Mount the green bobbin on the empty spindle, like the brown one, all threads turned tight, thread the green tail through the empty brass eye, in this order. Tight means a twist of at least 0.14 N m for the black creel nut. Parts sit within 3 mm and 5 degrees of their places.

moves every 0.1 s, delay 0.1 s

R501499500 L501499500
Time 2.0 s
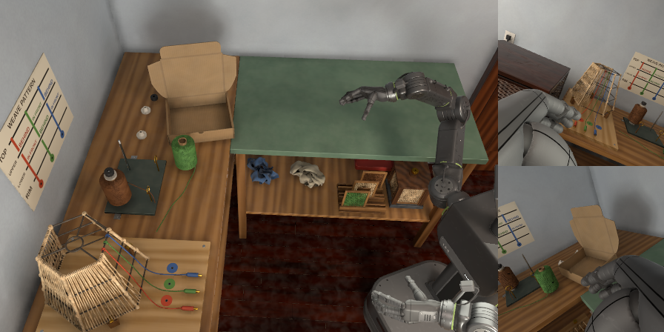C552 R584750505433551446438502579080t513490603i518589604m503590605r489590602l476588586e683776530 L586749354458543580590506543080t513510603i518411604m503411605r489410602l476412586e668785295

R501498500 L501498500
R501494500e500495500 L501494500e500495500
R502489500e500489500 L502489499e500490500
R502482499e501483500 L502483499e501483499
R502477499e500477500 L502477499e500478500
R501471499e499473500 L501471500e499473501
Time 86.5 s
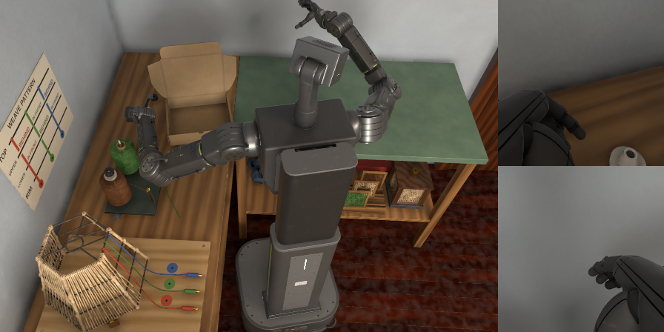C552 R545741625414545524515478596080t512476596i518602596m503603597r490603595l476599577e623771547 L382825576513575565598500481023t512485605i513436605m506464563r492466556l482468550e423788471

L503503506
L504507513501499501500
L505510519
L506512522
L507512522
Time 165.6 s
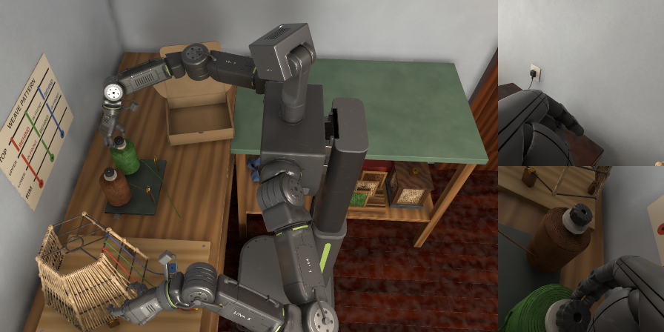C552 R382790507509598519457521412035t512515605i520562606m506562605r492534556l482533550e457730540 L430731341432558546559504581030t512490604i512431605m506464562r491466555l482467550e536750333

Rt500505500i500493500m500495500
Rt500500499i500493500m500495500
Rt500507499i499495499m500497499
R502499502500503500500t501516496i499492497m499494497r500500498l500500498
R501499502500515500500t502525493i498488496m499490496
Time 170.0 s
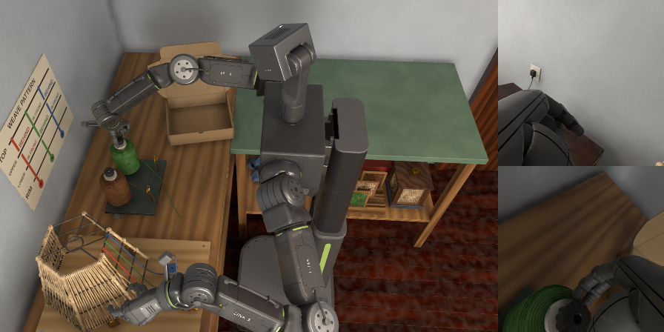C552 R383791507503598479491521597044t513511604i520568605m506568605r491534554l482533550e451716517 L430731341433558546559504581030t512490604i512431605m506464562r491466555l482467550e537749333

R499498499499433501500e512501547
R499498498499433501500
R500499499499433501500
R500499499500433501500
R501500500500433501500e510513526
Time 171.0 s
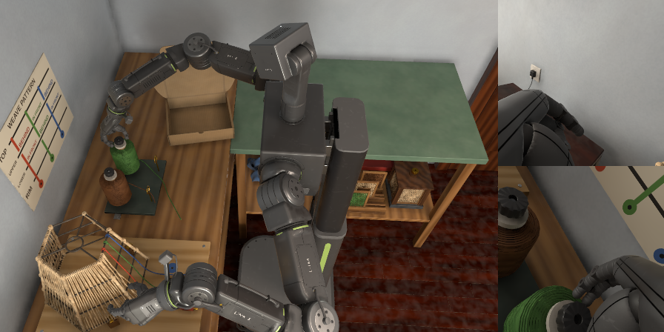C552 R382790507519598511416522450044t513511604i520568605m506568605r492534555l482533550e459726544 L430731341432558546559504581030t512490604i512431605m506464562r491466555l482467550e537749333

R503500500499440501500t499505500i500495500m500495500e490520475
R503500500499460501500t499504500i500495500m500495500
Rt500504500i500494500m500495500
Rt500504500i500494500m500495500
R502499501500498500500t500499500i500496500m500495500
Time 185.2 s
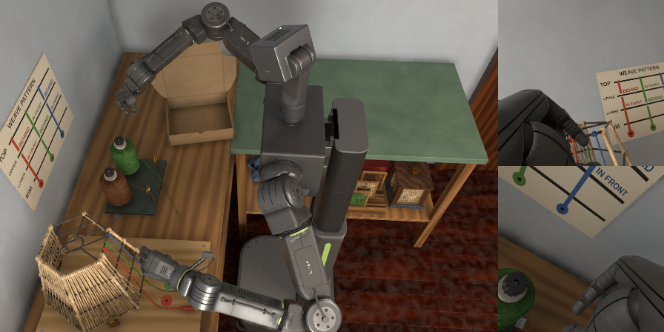C552 R395769520506600498403507525006t512526605i513553606m505537563r492533556l482533550e474705560 L435761386452558566574567494010t513477604i513445605m505463562r491466556l482467550e543772346

R510498490503477508500 L509520545489520512500e485520511
R510499488503477508500 L509521546488520511500e484516509
R510501486504478509500 L510521546488519511500e483514508
R511503484505479509500 L510522547488519511500e482513508
R511505482505479509500 L511522548489520512500e480512507
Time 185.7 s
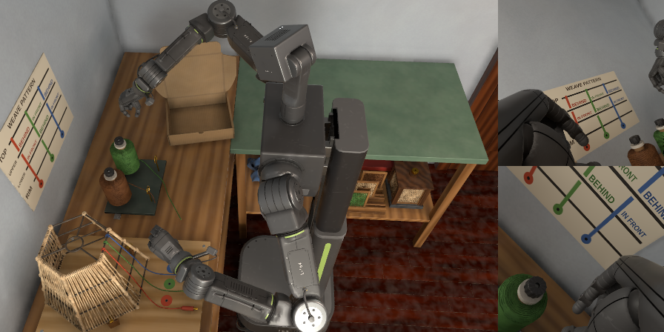C552 R398769515494600504400494493007t512525605i513553606m505537563r492534556l482533550e479706565 L438770405461562568556575464010t513477604i513445605m505463562r491466556l482467550e537780351

R512507481506479510500 L511522549489520512500e478511506
R512510479506479510500 L512523550488520511500e476510505
R513512478507479511500 L513523551488519511500e474510505
R515515476508480511500 L514524552487520511500e472509506
R516517475509481511500 L514524552488520511500
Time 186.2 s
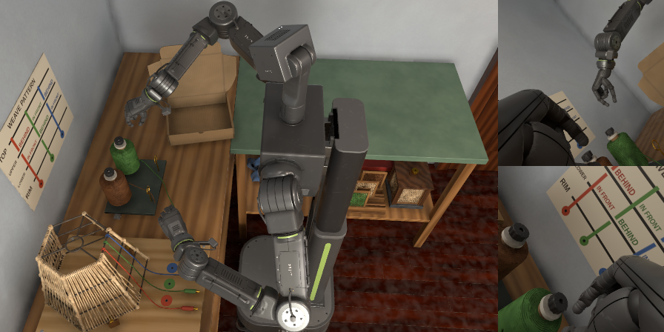C552 R402772508479597509408483465007t512525605i513553606m505537563r492534556l482533550e479708566 L442779424468566568533575442010t513477604i513445605m505463562r491466556l482467550e530784353

R517520474510481511500 L515524553488520510500
R518524474511482511500 L516524553488520510500
R520528473512482511500 L517525554487520510500
R521531473513483511500 L517525553487519509500
R523534473514484511500e484522489 L516523549488518508500
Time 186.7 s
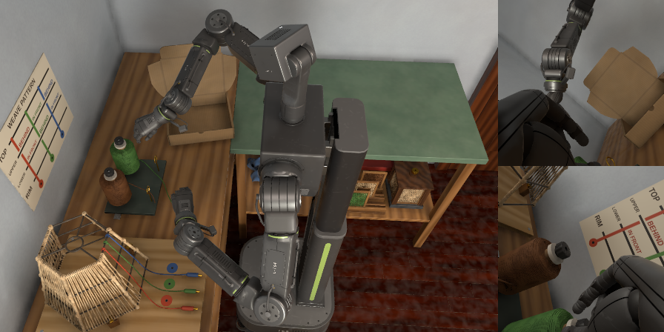C552 R408782497461591516424478440007t512525605i513553606m505537563r492534556l482533550e477715566 L449789447477573564503566425010t513477604i513445605m505463562r491466556l482467550e517788358

R525537473514485510500e482525485 L514520543490516507500
R527540473515485510500e480527481 L511515533492512506500
R529543473517486510500e481537479 L508511523494508504500
R530547474518487509500e482542477 L505506512
R531549476519488509500e486549477
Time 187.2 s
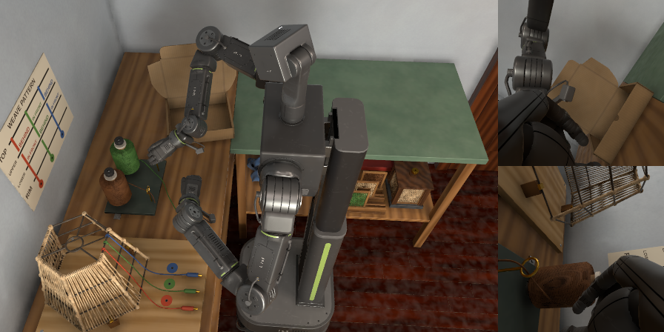C552 R418798487444579525442484420007t512525605i513553606m505537563r492534556l482533550e469726559 L454797462482579559483556419010t513477604i513445605m505463562r491466556l482467550e506793367

R530547478517490507500e491550478 L501500501500501500500
R527541481515491506500e496547480
R521531486512493505500e502540487
R515522491508495503500e505531492
R509513496505498502500e505520497
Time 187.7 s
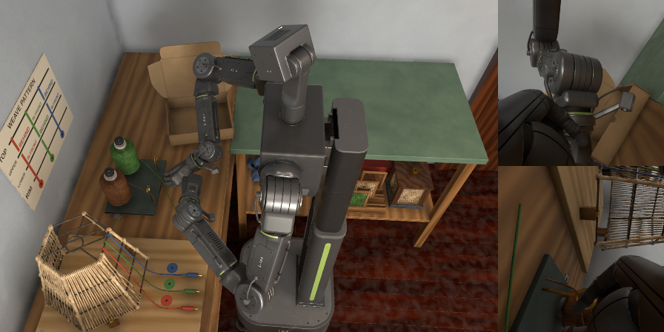C552 R429816478432566533455498411007t512525605i513553606m505537563r492534556l482533550e466749550 L454797463483579558482556419010t513477604i513445605m505463562r491466556l482467550e505793368

Re503510499
hold
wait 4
R501499499 L501500499
hold
hold
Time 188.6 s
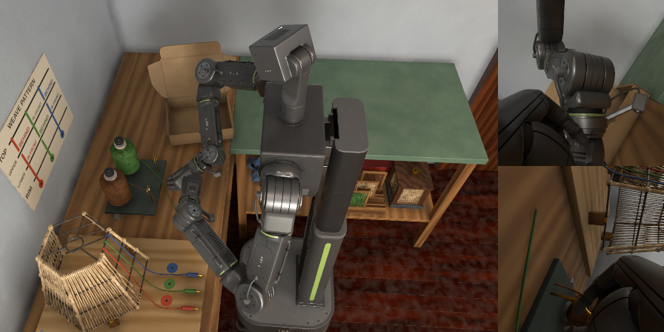C552 R430817478432565534455500411007t512525605i513553606m505537563r492534556l482533550e467751550 L454797462483579558482556419010t513477604i513445605m505463562r491466556l482467550e505793368

hold
R500500500
R499504500500501500500
R496509501500504500500
R492517502500507500500
R488524504500511500500
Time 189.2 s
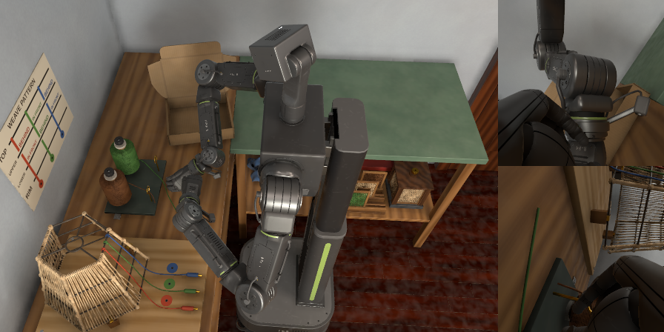C552 R428820478433565537452500412007t512525605i513553606m505537563r492534556l482533550e467753548 L454797462483579558482556419010t513477604i513445605m505463562r491466556l482467550e505793368

R486529505500512500500
R486530505500512500500e499520482
R488527505501509501500e499516484
R491523505500506501500
R494517506500502500500
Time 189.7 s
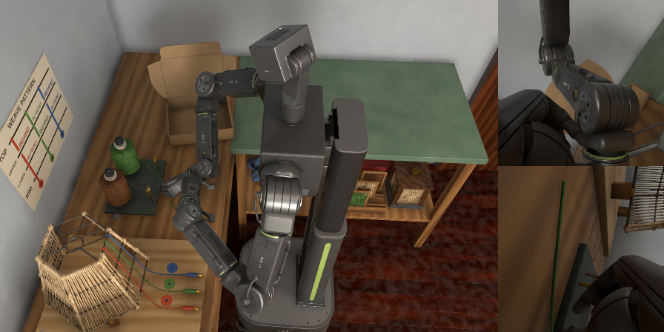C552 R423831480439564546440500420007t512525605i513553606m505537563r492534556l482533550e467760543 L454797462483579558482556419010t513477604i513445605m505463562r491466556l482467550e505793368

R498513508500497500500
R500508512500492500500
R502504515500489500500
R503501517500486500500
R504500518500485500500
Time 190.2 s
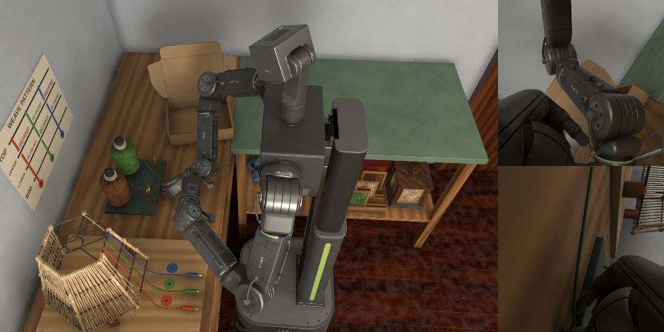C552 R422835485435564540448500415007t512525605i513554606m505537563r492534556l482533550e469760547 L454797462483579558482556419010t513477604i513445605m505463562r491466556l482467550e505793368

R502500518500484500500
R500500516500483500500e515491525
R497500514500483500500e514492522
R495500512500484500500t500504500i500496500
R494500509500487500500t501507500i501494500
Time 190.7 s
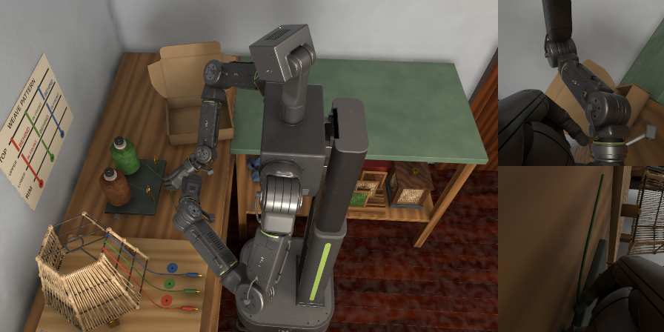C552 R421835491427564524469500405006t512526605i513553606m505537563r492534556l482533550e474756556 L454797462483579558482556419010t513477604i513445605m505463562r491466556l482467550e505793368

R495500507500490500500i501493500
R497500504t500506500i501493500
Rt500506499i501492499
R499500501t500506500i501491498
Rt500506500i501491498
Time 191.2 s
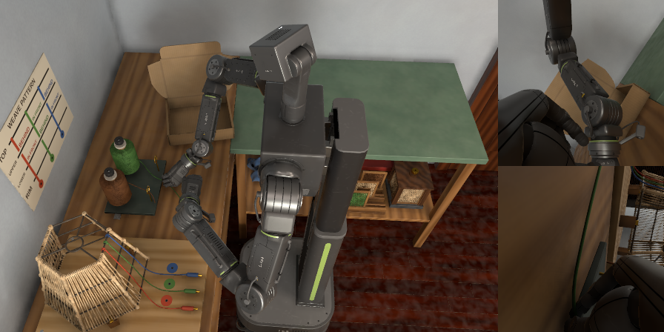C552 R420835492425564517478500402000t512534605i513547606m505537563r492534556l482533550e476754559 L454797462483579558482556419010t513477604i513445605m505463562r491466556l482467550e505793368

R500500500t500507499
R500500500t500507497i501492497m500500499r500500499l500500499
Rt501509497i502489496m500500497r500500498l500500498
Rr500500497
R500498500m500500497l501500498
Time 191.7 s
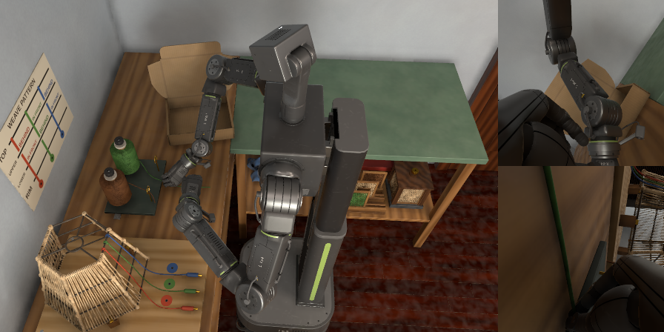C552 R419835492425564517478500402000t512536605i514545606m505537561r492533554l482533549e476754559 L454797462483579558482556419010t513477604i513445605m505463562r491466556l482467550e505793368

R500494500m500500497r500500498l501500498
R501487500498499499500r500501498
R502480499496498498500t501508498i502491497l500501499
R505473498493497496500
R506469498490496495500
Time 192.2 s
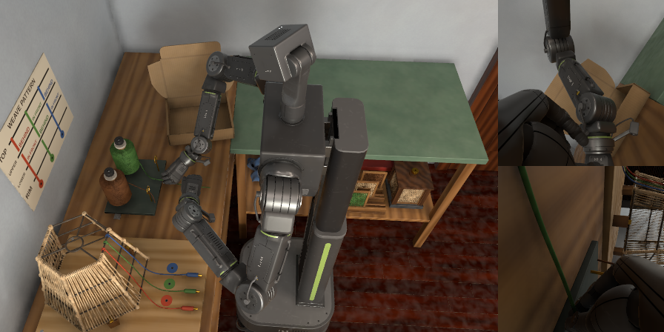C552 R420830492426566513480497402000t513536606i515545606m505537557r492534551l482533546e477751562 L454797462483579558482556419010t513477604i513445605m505463562r491466556l482467550e505793368

R507465498488494493500i500490497
R507464497487493493500e514481519
R507463497486493493500
R507466497487494493500
R506473497489495494500
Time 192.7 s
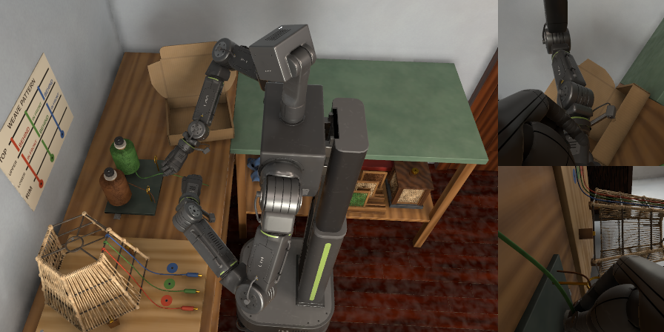C552 R423817491432574496486482403000t512535606i514545606m505537557r492534551l482534546e481744568 L454797462483579558482556419010t513477604i513445605m505463562r491466556l482467550e505793368

R505480498492496496500t501509497
R503488498
hold
hold
hold
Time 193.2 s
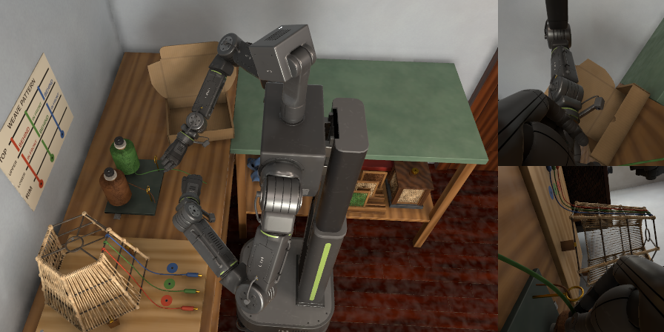C552 R424811490436576487489474404000t512535606i514545606m505537557r492534551l482534546e486743572 L454797462483579558482556419010t513477604i513445605m505463562r491466556l482467550e505793368

hold
hold
hold
hold
hold
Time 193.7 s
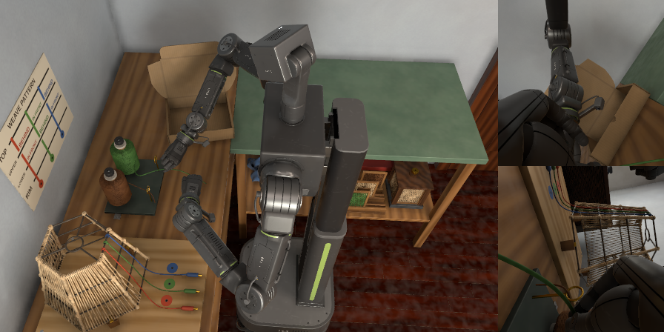C552 R424811490436576487489474404000t512535606i514545606m505537557r492534551l482534546e486743572 L454797462483579558482556419010t513477604i513445605m505463562r491466556l482467550e505793368

hold
hold
hold
hold
hold
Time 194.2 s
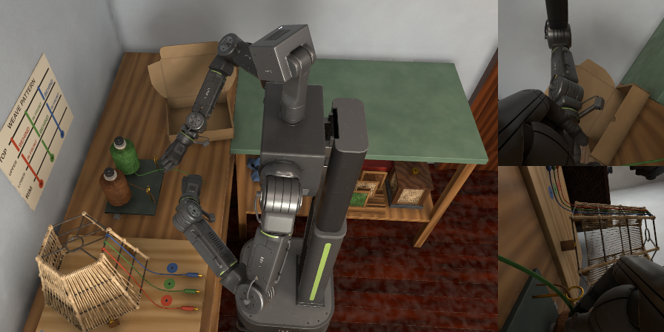C552 R424811490436576487489474404000t512535606i514545606m505537557r492534551l482534546e486743572 L454797462483579558482556419010t513477604i513445605m505463562r491466556l482467550e505793368

hold
hold
L501500504499499502500e501496503
L501501509497498503500
L502502517495496506500
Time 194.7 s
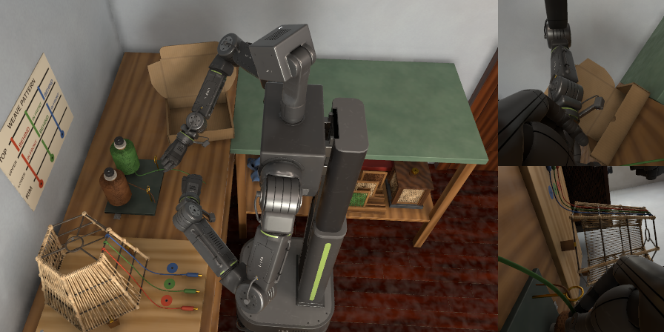C552 R424811490436576487489474404000t512535606i514545606m505537557r492534551l482534546e486743572 L454797463481579558482555419010t513477604i513445605m505463562r491466556l482467550e505793368

L503504524493494509500
L504506530492492512500
L505509533491491514500
L507514533491490516500
L508518531491489517500
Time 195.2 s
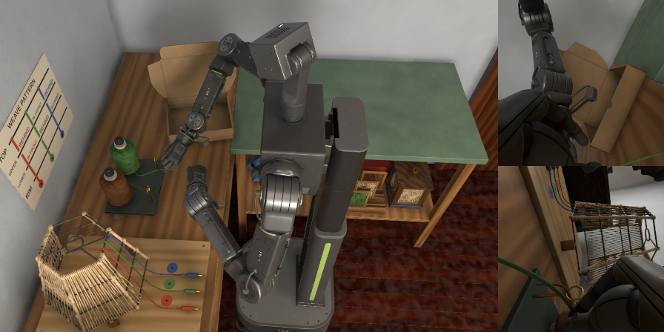C552 R424811490436576487489474404000t512535606i514545606m505537557r492534551l482534546e486743572 L454801475463581545483542411010t513477604i513445605m505463562r491466556l482467550e507797379

L509525528492489517500
L511529525493489517500
L511532522494490516500
L511531519495491514500
L509526514496493511500
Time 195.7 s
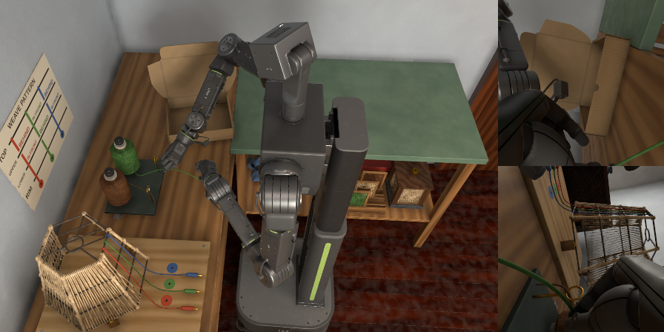C552 R424811490436576487489474404000t512535606i514545606m505537557r492534551l482534546e486743572 L457812486439573530489529405010t513477604i513445605m505463562r491466556l482467550e521801392

L507520509497495508500
L504512505
hold
L501501500500499501500
hold
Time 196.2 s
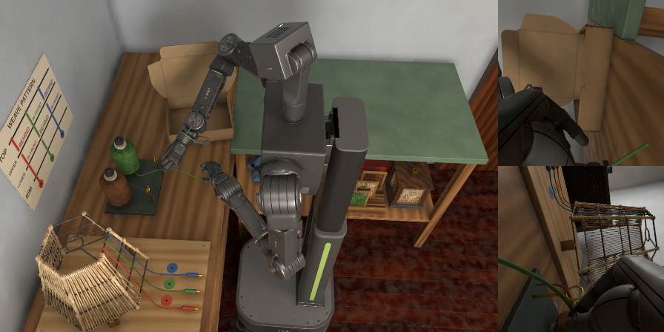C552 R424811490436576487489474404000t512535606i514545606m505537557r492534551l482534546e486743572 L458818488433570525491526404010t513477604i513445605m505463562r491466556l482467550e528802396

hold
hold
hold
L497503499500501501500
L492507500500502503500
L486512502499503504500e482501497
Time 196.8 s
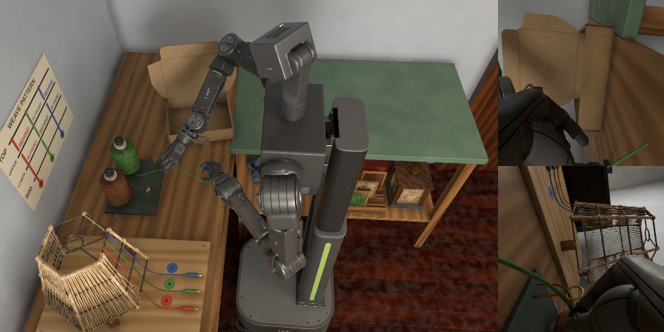C552 R424811490436576487489474404000t512535606i514545606m505537557r492534551l482534546e486743572 L458818488432569525491526404010t513477604i513445605m505463562r491466556l482467550e526802395

L483515503499504504500e479501498
L483515504499503503500e480501500
L486513503t500497500i500503500
L490510503t500495500i500505500
L494506502i500505500
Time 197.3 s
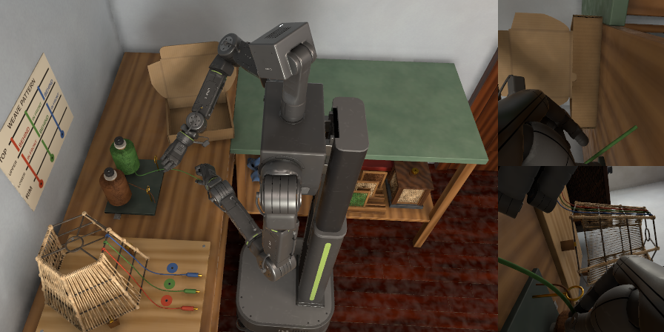C552 R424811490436576487489474404000t512535606i514545606m505537557r492534551l482534546e486743572 L451823490430566527486524404009t513476604i513445605m505463562r491466556l482467550e520802395

L497503501t500495500i501505500
Lt500496500i501505500
Lt500496500i501505500
L500500499t499496500i500505500
Lt499495500i500505500
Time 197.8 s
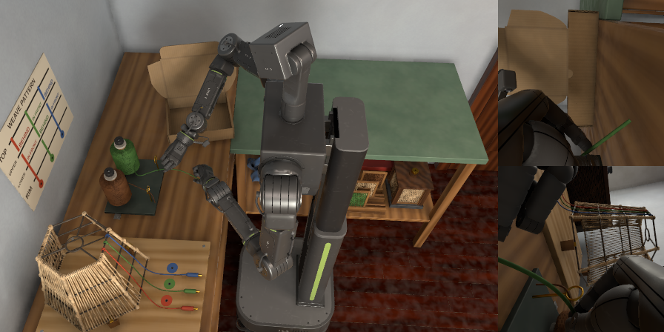C552 R424811490436576487489474404000t512535606i514545606m505537557r492534551l482534546e486743572 L450825491430566527486524404000t513469605i514454606m505463562r491466556l482467550e518802396

Lt500495500i501506499
L500498499t500494500i501507498
L499495499t500492499
L497491498i500504499
L496488498t501491497i501508498m500500498r500500498l500500499
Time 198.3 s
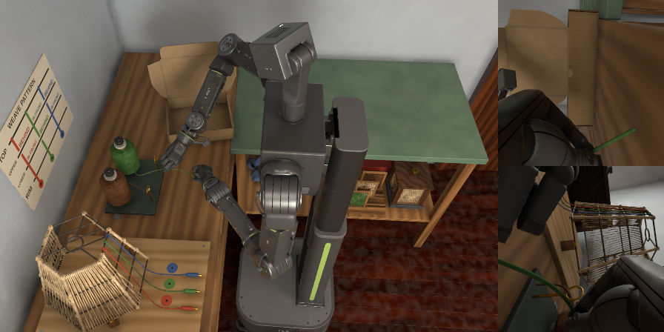C552 R424811490436576487489474404000t512535606i514545606m505537557r492534551l482534546e486743572 L449825491430566527486524404000t512466606i514456606m505463562r491466556l482467550e517802396

L496489498t501490497i501509497m500500497l500500498
L497491499r500500497
L498494499m500500497l500500498
Lr500500498l500500498
Lm500500498r500499498
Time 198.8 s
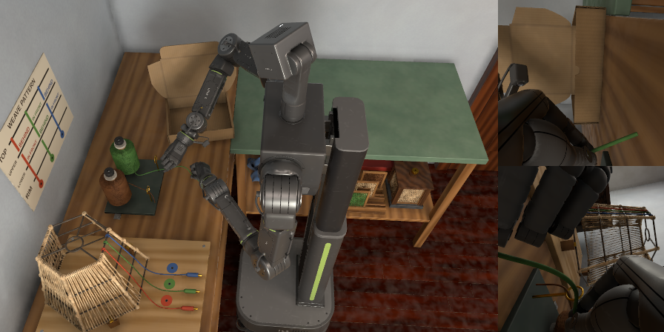C552 R424811490436576487489474404000t512535606i514545606m505537557r492534551l482534546e486743572 L447821490430566527486524404000t512465606i514457605m505463559r492467553l482467548e516802396

Ll500499498
Lm500500499
Lr500499499
hold
hold
L501499498
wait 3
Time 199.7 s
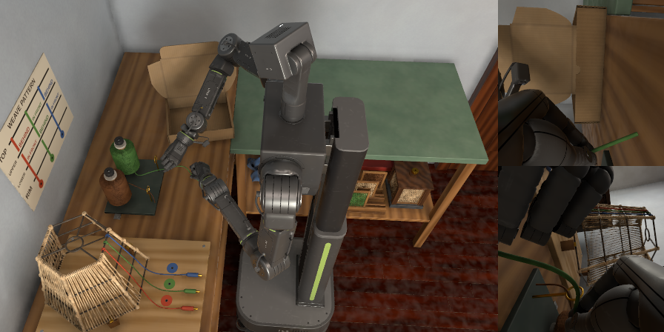C552 R424811490436576487489474404000t512535606i514545606m505537557r492534551l482534546e486743572 L447821490430566527486524404000t512465606i514457605m506463557r492465550l482466545e516802396

hold
Rt501507498i502492498
Rt500500499i500499499m500500502r500500502l500500501
Rt500492499i499507499m500500504r500500503l500499503
Rt500490499i498513501m500500505l500499503
Ri499511499r500500502
Ri499506499l500500501
Rr500500501
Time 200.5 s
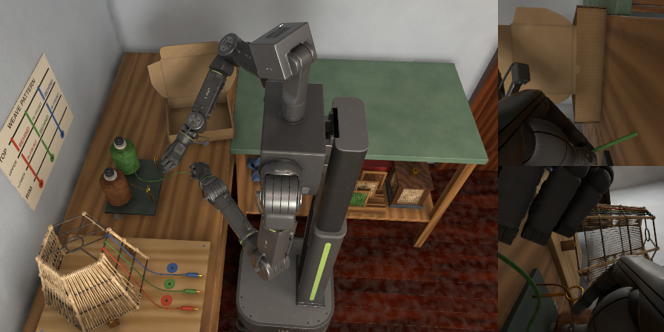C552 R424811490436576487489474404008t513525605i513554605m505537562r492534554l482533549e486743572 L447821490430566527486524404000t512465606i514457605m506463557r492465550l482466545e516802396

Ri500500501 L501500499
Ri500500501
Ri500499500
R503497499
R505495500 L500499498
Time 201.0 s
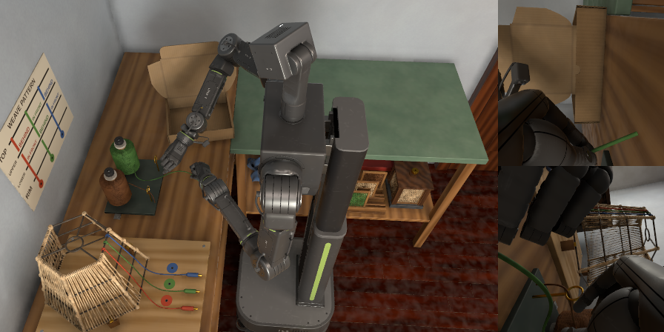C552 R424811490436576487489474404009t513524605i513555606m505537563r492534555l482533550e486742572 L447821490430566527486524404000t512465606i514457605m506463557r492465550l482466545e516802396

R506491503500499499500 L498499495501501498500
R506488507501499499500 L496499491502501495500
R502487515504497499500t500501500i500499500 L492498485504501490500
R495487524507495498500 L487497478505501486500
R486490531509493497500 L483493475505500482500
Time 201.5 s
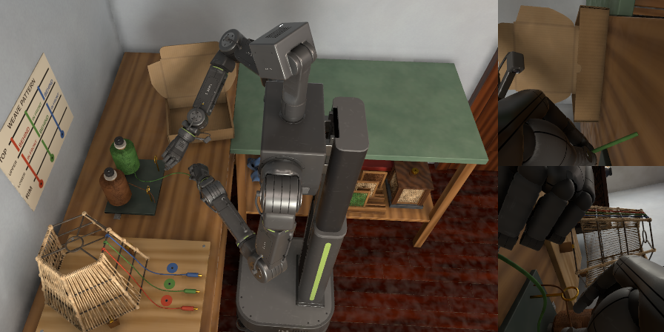C552 R426807493437577487491477403008t513524605i513554605m505537563r492534555l482533550e488736574 L446821487435570529487528405000t512465606i514457605m506463557r492465550l482466545e511801390

R480493536510492497500 L481491474505498480500
R479496533510492497500 L482488477505495479500
R483497527508494498500 L484486482505492479500
R489498518506496498500 L485485489504489480500
L486487495503487481500
